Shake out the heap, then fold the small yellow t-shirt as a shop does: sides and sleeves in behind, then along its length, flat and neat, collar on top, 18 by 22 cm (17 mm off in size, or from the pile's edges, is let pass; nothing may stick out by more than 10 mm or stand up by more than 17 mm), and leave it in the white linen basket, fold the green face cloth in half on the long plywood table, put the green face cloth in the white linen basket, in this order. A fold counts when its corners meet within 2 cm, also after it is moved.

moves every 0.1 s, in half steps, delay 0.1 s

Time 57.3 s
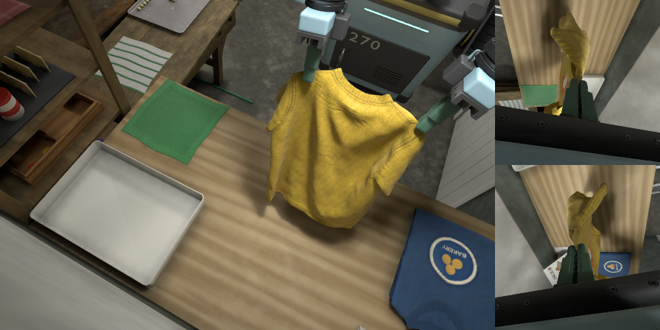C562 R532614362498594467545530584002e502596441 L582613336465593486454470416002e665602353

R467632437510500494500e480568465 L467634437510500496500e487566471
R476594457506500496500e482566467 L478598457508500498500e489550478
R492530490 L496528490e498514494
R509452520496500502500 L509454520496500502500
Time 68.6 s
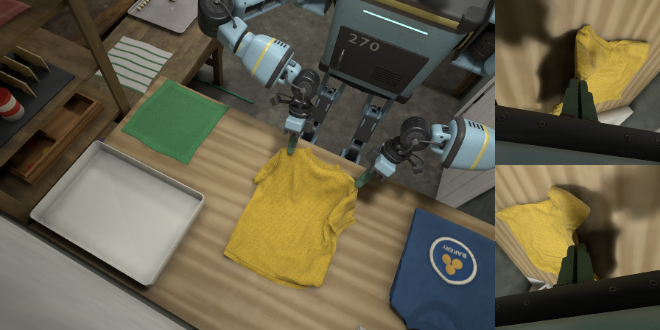C562 R541716379492590456543543579002e484647445 L591716353459588475457458420002e686654345

R522496543514500493500 L522496543514500493500
R522496545516500493500 L522496543514500491500
R522498545516500493500 L524498545516500491500
R522498545514500493500 L524498545514500493500
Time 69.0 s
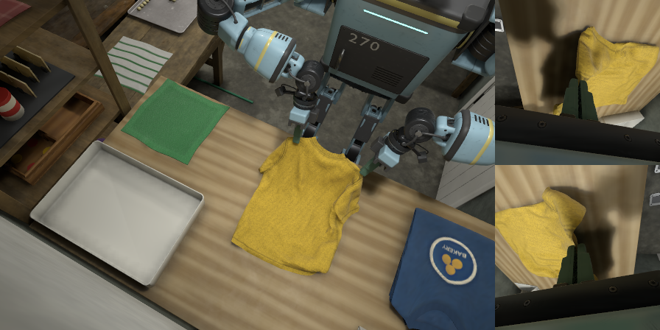C562 R546715388497594465545532583002e484645445 L596715363464592484455468417002e687653345

R522498541514500493500 L524500543514500493500
R513500527 L515500527
R504500510 L504500510
hold
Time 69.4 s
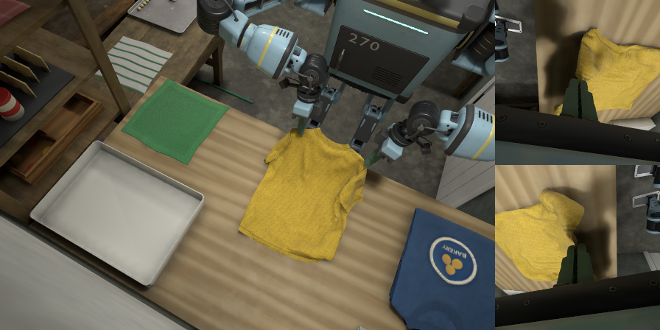C562 R550715395500596472546525585002e483645446 L600714370468594491454476415002e688653346

hold
hold
hold
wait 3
R489468476494500502500 L487468475494500502500e498474496
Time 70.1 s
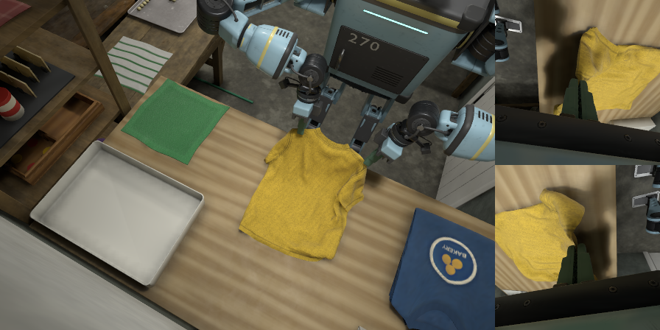C562 R550715395500596472546525585002e483645446 L600714370468594491454476415002e688653346

R476436453488500505500 L474434451488500507500
R469422441486500507500 L467418441486500507500
R469426441486500509500e502454500 L469424441486500507500
R469424439484500509500e504454500 L467422437486500509500
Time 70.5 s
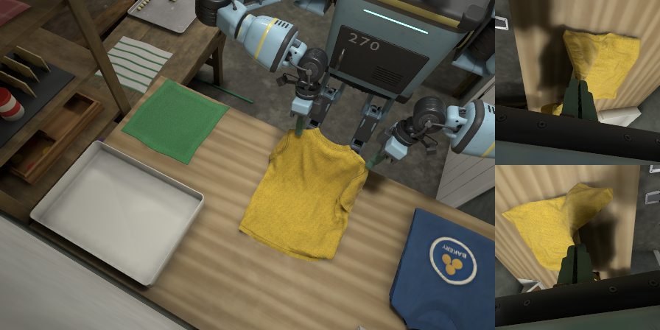C562 R545702386497593465545533583002e483639447 L595701360464592483455467417002e687646345

R469426439484500509500 L469424437484500509500
R469428439486500509500 L467426439484500507500
R467430437486500507500 L467428439486500507500
R467428437486500507500 L465428438486500507500e486466499
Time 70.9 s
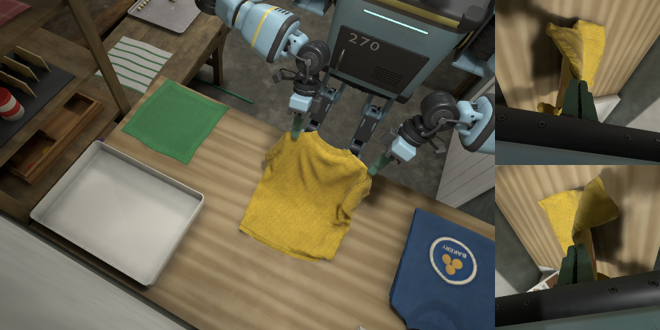C562 R538686373491589455543544579002e484630447 L588685347459587474457456421002e685639344

R467428437486500507500 L467426435486500507500e484464501
R467426435486500507500 L465424436486500507500
R467424433486500507500 L465424436488500509500
R467428433488500507500 L465428434488500507500
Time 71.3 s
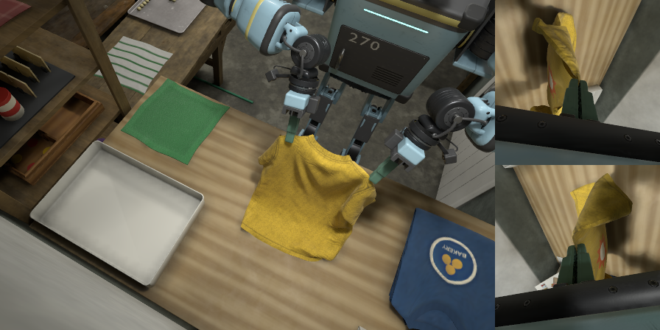C562 R531670359487584447541553574002e486624446 L580669333455582466459447426002e682632344

R465428434488500507500e517470485 L465428434488500507500
R465432434486500507500 L465434434488500507500
R465436434486500507500 L465438434488500507500
R465446432486500507500 L465446432486500507500e466480502
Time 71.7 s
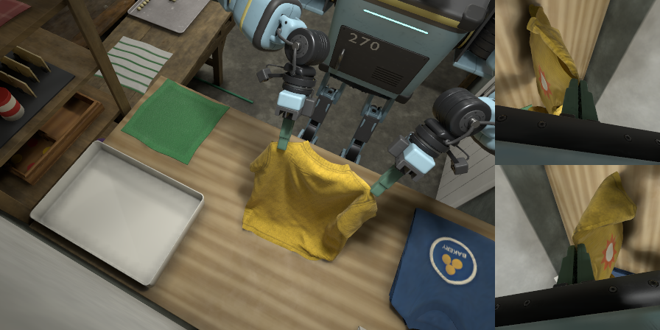C562 R523655345484578440538561570002e489619443 L573654319451577460462439430002e676627344

R465454430488500507500 L463454430486500507500e464484502
R463462426486500507500 L461462426486500509500e462488502
R460466422486500507500 L459468424486500509500e454498500
R458468418486500509500 L456470420486498507500e446500502
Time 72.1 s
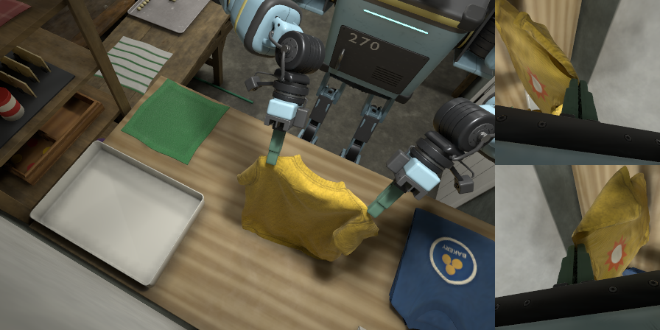C562 R515646330480572434535568564002e494617437 L564645303447571453465431436002e667624345

R456472414486500509500 L456474416488498507500e438502505
R456474416484500507500 L456478418486500507500e436502507
R460478422484500507500 L461482424486500509500e440504509
R469484435486500507500 L467488437486500509500
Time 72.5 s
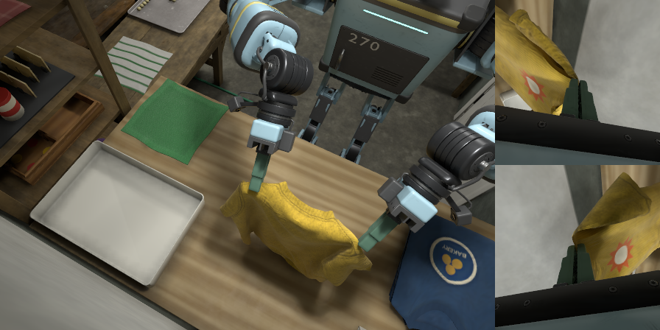C562 R505640312477565427531576557002e501618428 L555639286444564447468424443002e655624346

R476488449486500507500 L474490451486500507500
R482496465490500504500 L480498465490500504500
R487498475492500504500 L485500477494500504500
R491500482 L491500484494500502500
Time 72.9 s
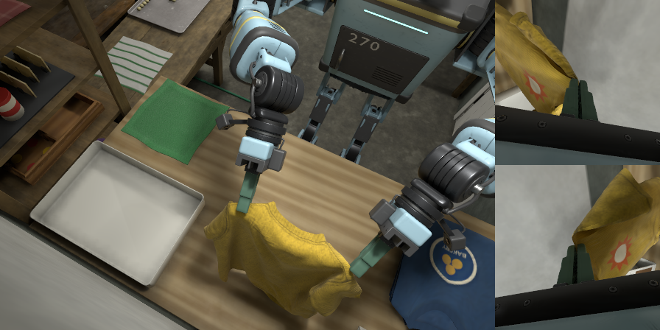C562 R500638303474558423528581551002e508621421 L550637276441557442472419449002e645625348

R495502488496500502500 L495500488494498502500
hold
hold
hold
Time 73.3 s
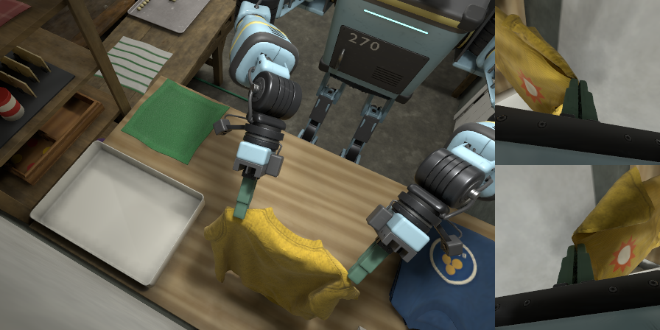C562 R499639301474556421527583550002e509622420 L549637274441554440473417451002e643626348

hold
L500500500
hold
hold
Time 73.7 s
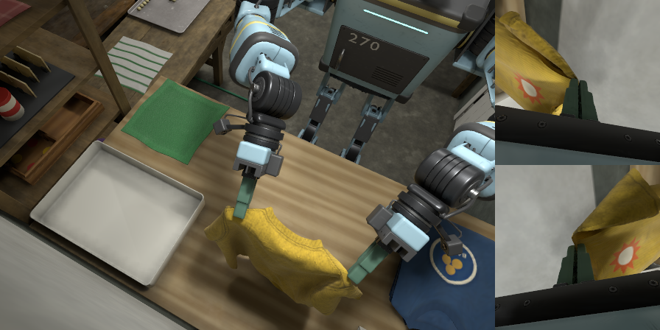C562 R499639301474556421527583550002e509622420 L549637274441554440473417451002e643626348

hold
hold
hold
hold
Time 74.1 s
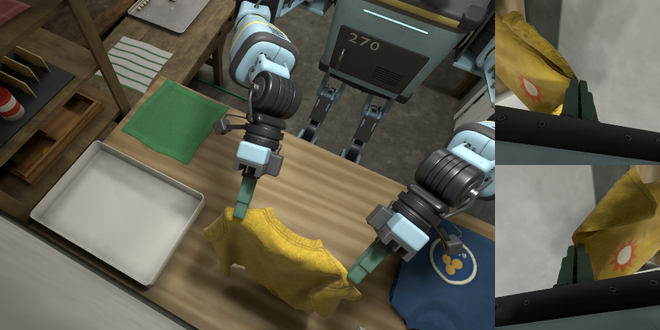C562 R499638301473556421527583550002e509622420 L548637274441554440473417451002e643626348

hold
hold
hold
hold
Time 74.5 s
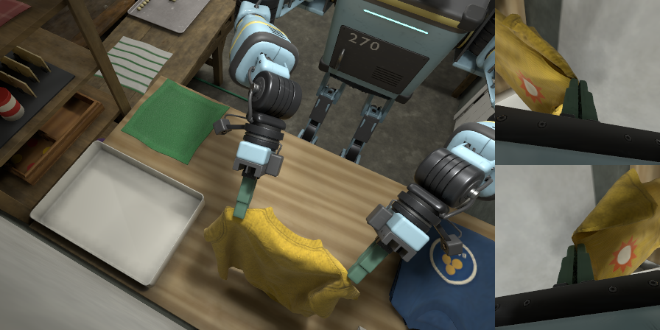C562 R499638301473556421527583550002e509622420 L548637274441554440473417451002e643626348

hold
hold
hold
hold
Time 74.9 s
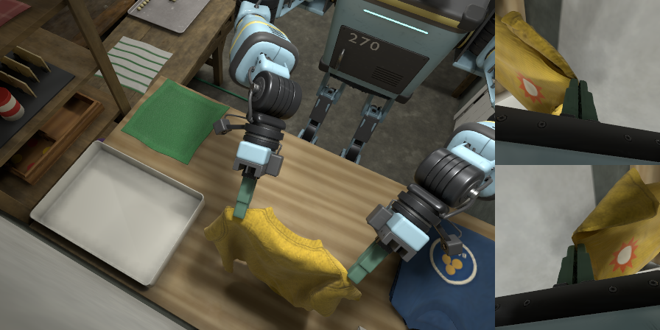C562 R499638301473556421527583550002e509622420 L548637274441554440473417451002e643626348

hold
hold
hold
hold
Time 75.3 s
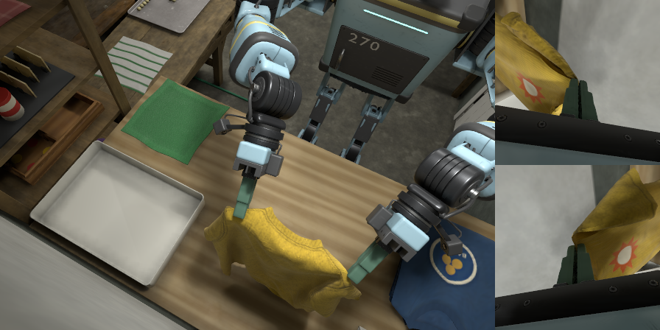C562 R499638301473556421527583550002e509622420 L548637274441554440473417451002e643626348

hold
hold
hold
R498486494496500502500 L498486496498502502500
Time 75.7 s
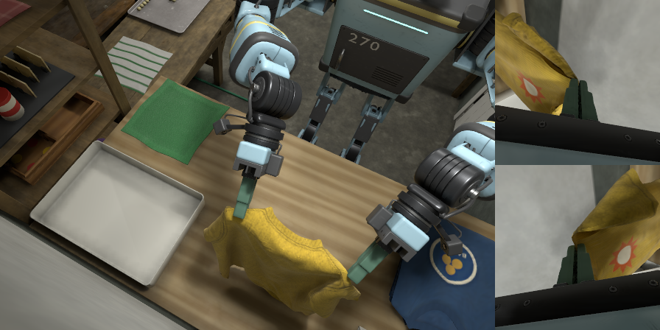C562 R499638301474556421527583550002e509622420 L548637274441554440473417451002e643626348

R496474490492500504500 L496474492494502504500
R496466490492500504500 L494468490492500504500
R496468490492500502500 L492470490492498504500
R495468488492500502500 L494468490492500504500
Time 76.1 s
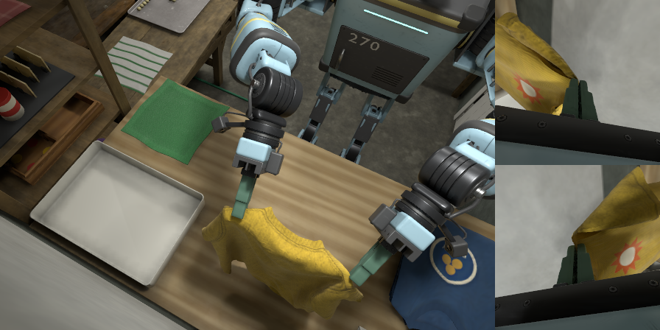C562 R498633299472552419525585546002e511621419 L547632273439551439475415454002e642625349

R495470488492500504500 L496470490492500502500
R496470490492500504500 L495470488492500502500
R496470490492500504500 L494470490492500504500
R496480494 L496480494
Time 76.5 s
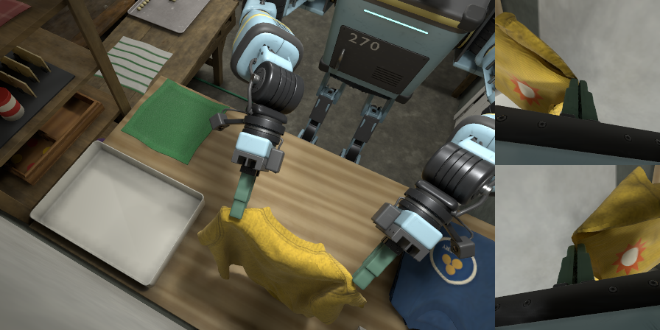C562 R497627297471546416522588541002e513620418 L546626270438546436477412459002e639623350

hold
hold
hold
hold
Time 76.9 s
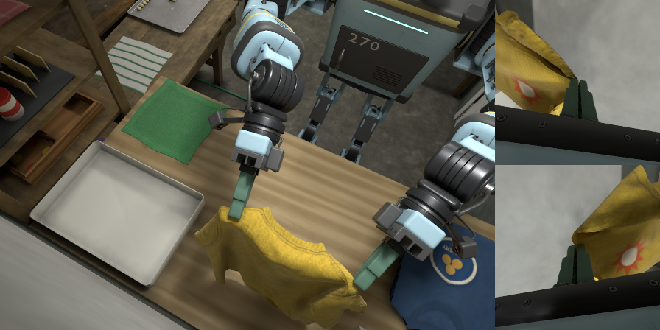C562 R497625296471545416522589540002e514619417 L546624270438544435478411460002e638623351

hold
hold
hold
hold
